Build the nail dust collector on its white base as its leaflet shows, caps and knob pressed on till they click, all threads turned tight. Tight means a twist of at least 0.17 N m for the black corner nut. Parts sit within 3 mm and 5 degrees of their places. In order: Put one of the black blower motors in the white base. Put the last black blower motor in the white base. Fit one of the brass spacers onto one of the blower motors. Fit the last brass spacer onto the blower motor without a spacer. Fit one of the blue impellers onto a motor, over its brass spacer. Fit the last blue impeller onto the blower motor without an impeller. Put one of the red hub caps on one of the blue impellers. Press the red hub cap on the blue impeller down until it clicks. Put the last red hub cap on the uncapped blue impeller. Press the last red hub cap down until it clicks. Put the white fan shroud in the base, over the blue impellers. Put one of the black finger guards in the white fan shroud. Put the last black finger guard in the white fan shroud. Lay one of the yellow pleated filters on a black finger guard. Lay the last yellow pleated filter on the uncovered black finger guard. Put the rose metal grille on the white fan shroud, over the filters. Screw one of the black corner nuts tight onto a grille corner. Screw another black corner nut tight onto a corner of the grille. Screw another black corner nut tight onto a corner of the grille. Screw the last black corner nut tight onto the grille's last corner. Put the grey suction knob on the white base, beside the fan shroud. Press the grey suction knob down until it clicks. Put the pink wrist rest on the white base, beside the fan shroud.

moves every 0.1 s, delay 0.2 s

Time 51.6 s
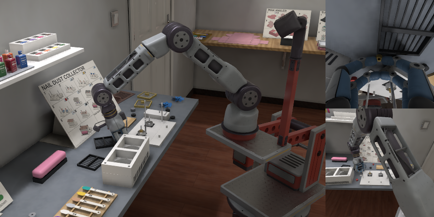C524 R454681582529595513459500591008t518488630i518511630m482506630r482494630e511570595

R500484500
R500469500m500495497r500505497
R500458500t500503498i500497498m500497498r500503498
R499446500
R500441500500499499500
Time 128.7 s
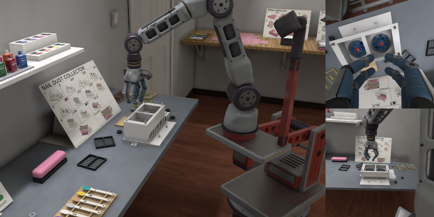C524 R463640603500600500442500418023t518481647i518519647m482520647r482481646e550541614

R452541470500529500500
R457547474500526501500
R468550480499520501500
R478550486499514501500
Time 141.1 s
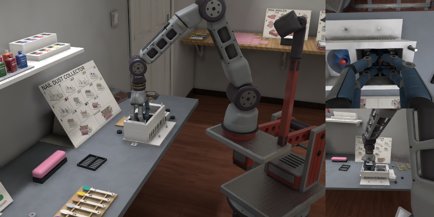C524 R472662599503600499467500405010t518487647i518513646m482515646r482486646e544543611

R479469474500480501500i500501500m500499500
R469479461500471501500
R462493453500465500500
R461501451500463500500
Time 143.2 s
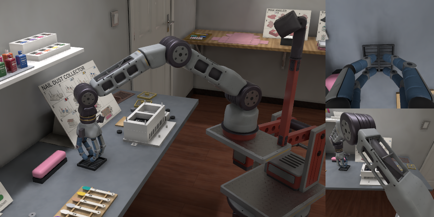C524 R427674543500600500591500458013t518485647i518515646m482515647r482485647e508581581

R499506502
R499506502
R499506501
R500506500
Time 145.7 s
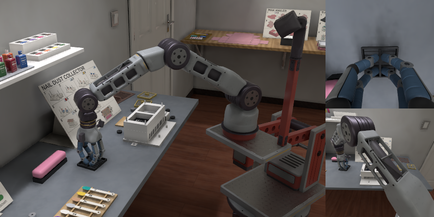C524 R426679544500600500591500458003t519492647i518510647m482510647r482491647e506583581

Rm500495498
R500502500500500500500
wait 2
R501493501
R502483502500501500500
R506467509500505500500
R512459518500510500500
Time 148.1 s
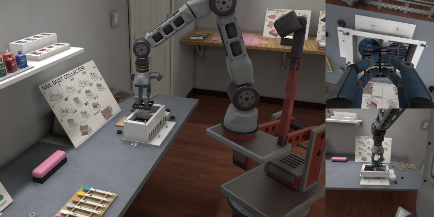C524 R476648616500600499479499402002t519492647i518510646m482509647r482491646e556539617

R505510508
hold
hold
hold
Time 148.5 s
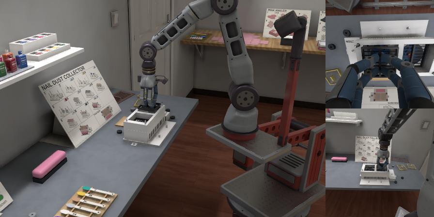C524 R481654623500600500467500406002t519492647i518510646m482509647r482491646e559538620

hold
R500500499501500500500
R499498498505500501500
R499497497508499502500
R499499498507499502500
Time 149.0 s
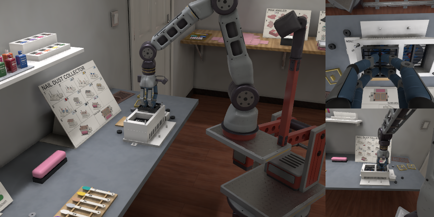C524 R481654623500600501467501406002t519492647i518510646m482509647r482491646e559538620

R500503499
R501504500
R501504500
R501502499
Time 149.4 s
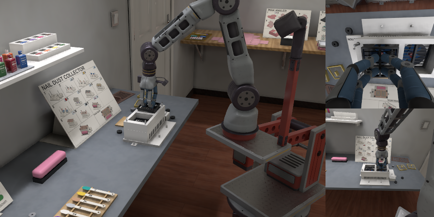C524 R480654623497600509468507406002t519492647i518510646m482509647r482491646e559538618

R501501497
R501501498498500499500
R500503500497500498500
R499504501497500498500
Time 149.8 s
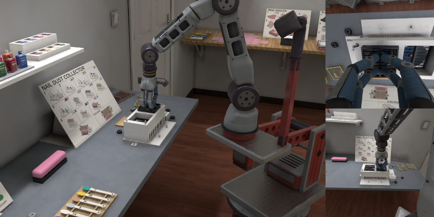C524 R481654622498600509468507406002t519492647i518510646m482509647r482491646e559538618

R499503500497500499500
R500504501496500498500
R500505501496500498500
R499507501497500499500
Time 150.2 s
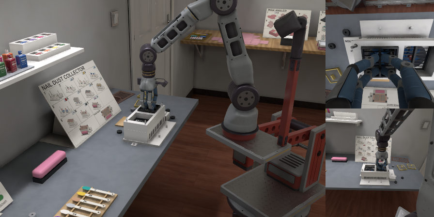C524 R480656622500600504468504405002t519492647i518510646m482509647r482491646e557538619

R499506500
R500506500
R500505500
R500506500
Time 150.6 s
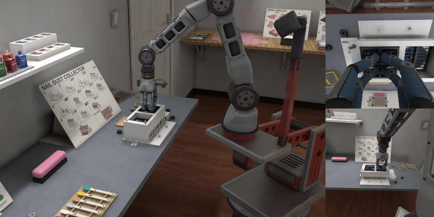C524 R480658622501600500468501405002t519492647i518510646m482509647r482491646e555539620

R500506500
R500506500
R500505500
R500506500
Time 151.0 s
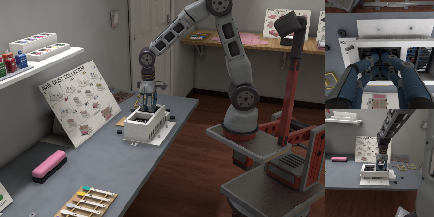C524 R480660622501600501468501405002t519492647i518510646m482509647r482491646e554539620

R500506500
R500506500
R500504500
R500503500
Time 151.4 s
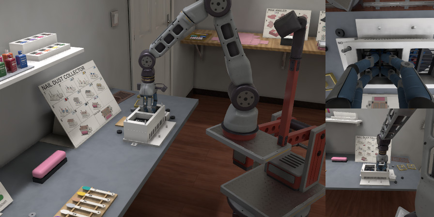C524 R480663622501600501468501405002t519492647i518510646m482509647r482491646e552540620

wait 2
Ri500497499m500496499r500503499
Rt500501500i500499500m500499500r500501500
Rt500499500i500501500m500501500r500499500
R500501500500500499500
Rt500499500i500501500m500501500r500499500
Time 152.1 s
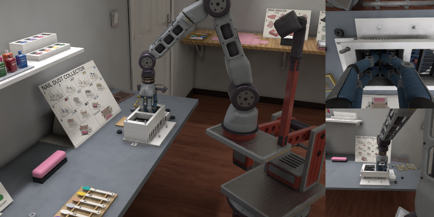C524 R480664622501600501468501405003t519491647i518511647m482510647r482491647e552540620

Rt500499500i500501500m500502500r500499500
Rt500497500i500503500m500504500r500497500
Rm500504500r500496500
Ri500501500m500504501r500496500
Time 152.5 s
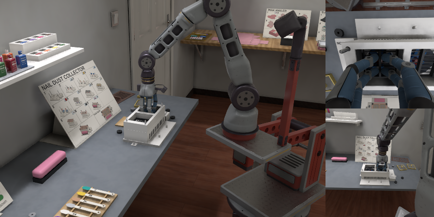C524 R480664622502600501468501405006t519490647i518512647m482511646r482490647e551540620

R500500500i500499500
Rm500503501r500497500
Rm500504501r500499500
Rr500501501
Rr500501501
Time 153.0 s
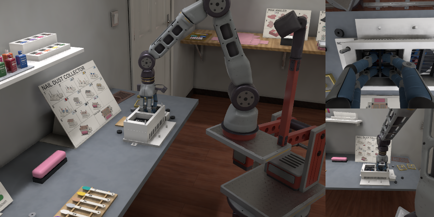C524 R480664623502600501468501405009t519488647i518513646m482513646r482486647e551540620

hold
Rr500501500
R500496500t500496500i500502500m500506501r500498500
R500487500i500503500r500497500
R498475506500500501500m500506500
R496464515500499502500m500501500
R493464531501498503500i500501500m500498499
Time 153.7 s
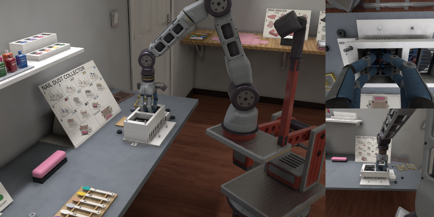C524 R480660623502600500468501405015t519484647i518514646m482518647r482485647e553540620

R490472548501496504500m500497499
R487488562502495505500m500497500
R487499567502495506500
R486510566502495506500
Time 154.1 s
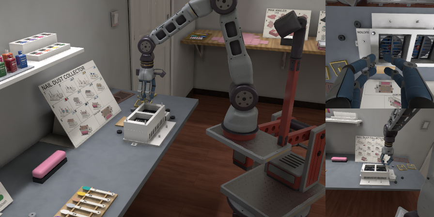C524 R477648637497600501472500404016t519484647i518516646m482517646r482484647e559538622

R487517565502496506500
R487525564502496506500
R488529562501496506500
R488533557501496506500
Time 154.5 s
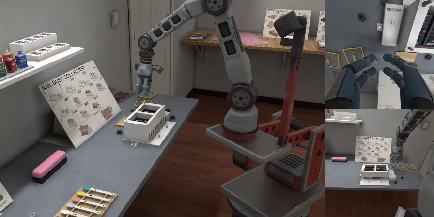C524 R472652663489599503478500403016t519484647i518516646m482516647r482484647e554540631

R490533551502496506500
R492530539502497504500
R495525525501498503500
R497518512
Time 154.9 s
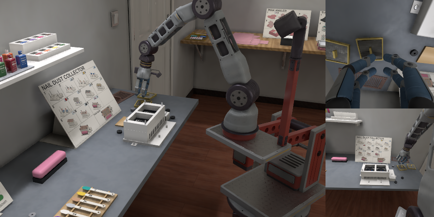C524 R467664686481598503483500401016t519484647i518516646m482516647r482484647e545546643

hold
R499503501
hold
hold
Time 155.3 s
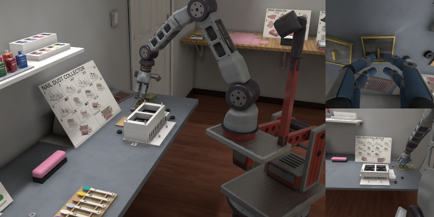C524 R466670690479598503484499401016t519484647i518516646m482516647r482484647e541550649

R501504500
R501508501
R501511501
R501511501
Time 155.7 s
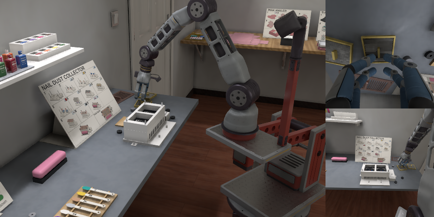C524 R466671690479598503484500401016t519484647i518516646m482516647r482484647e540550649

R501511501
R500510501
R500506500
hold
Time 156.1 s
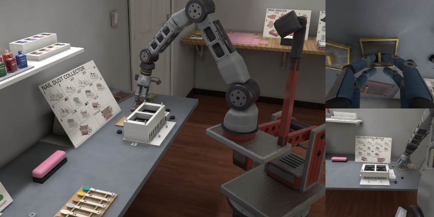C524 R466676691479598503484500401016t519484647i518516646m482516647r482484647e539551650

hold
Rt500502500i500499500m500498500r500503500
Rt500505500i500495500m500495500r500506500
Rt500506500m500494500
Rt500505500i500495500m500494500r500506500
Rt500505500i500499500m500494500r500506500
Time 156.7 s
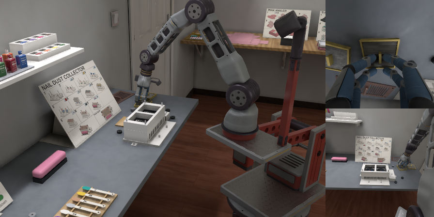C524 R466676691480598503484500401013t518486647i518514647m482514647r482486647e538552651

Rt500506500m500494500r500506500
Rt500505500i500501500
Rt500503498i500494498m500495497r500505497
Rt500504496i500487495m500490494r500510494
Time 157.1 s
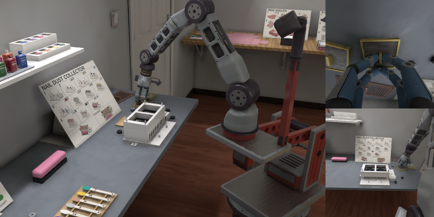C524 R466676691480598503484500401005t518492647i518513647m482507647r482493647e538552651

Rt500507496i500483494m500487493r500513493
Ri500486495
Rt500508496i500488495
hold
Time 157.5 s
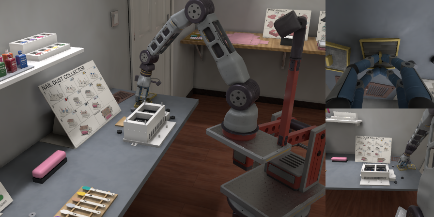C524 R466676691480598503484500401001t518493646i518510646m482506646r482494646e538552651

hold
R500493499
R501484497
R502473489501501500500t500507497i500490496m500490495r500510495
R503467478500502500500t500504498i500495498m500494497r500506497
R505461465500503500500t500503499i500496498m500495498r500505498
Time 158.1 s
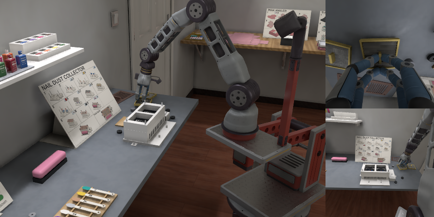C524 R467672690479598503484500401001t518493646i518510646m482506646r482494646e539551650

R507460457500503500500
R508460452500503500500m500495498
R508462450499504500500t500504498i500494498r500506497
R509466447499504499500t500505498i500493498m500493497r500508497
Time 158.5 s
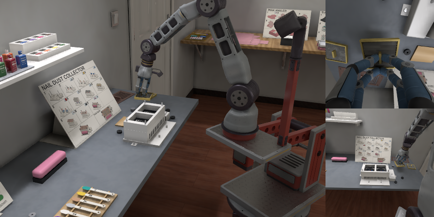C524 R469657676479598505480500402003t518492646i518511646m482506646r482494646e549543639

R509470445499504499500t500506498i500491497m500492496r500509496
R509475444500504499500t500507497i500490496m500490495r500510495
R509479442499504500500t500508497i500489495m500489495r500511495
R510487440499504500500t500508496i500488494m500488494r500513494
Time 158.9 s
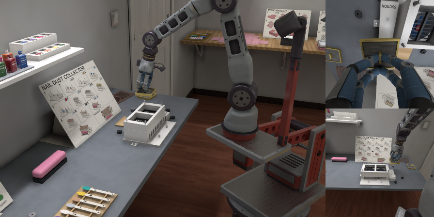C524 R472644654480598505475500403002t518492646i518510646m482506646r482494646e562537627

R510496441499504500500
R509512451499504500500t500508496i500488495r500512494
R506524465499503500500
R503528482
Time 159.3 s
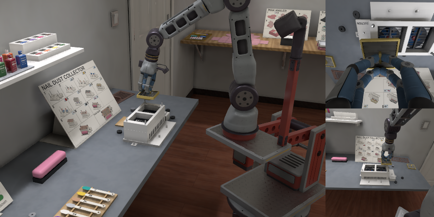C524 R476640631480598507469500405001t518493646i518510646m482506646r482495646e572535620

R501523493t500505498i500492497m500492497r500508497
R500513500t500504498i500493497m500493497r500507497
Rt500503499i500495498m500495498r500505498
hold
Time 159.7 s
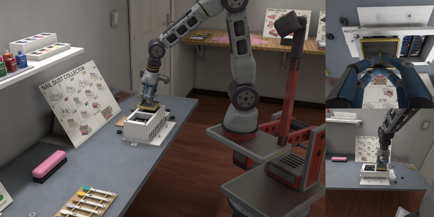C524 R478650624480598506467500406002t518493646i518510646m482506646r482494646e569535619

hold
R500499499502500500500
R499499498507500501500
R499500498508501502500
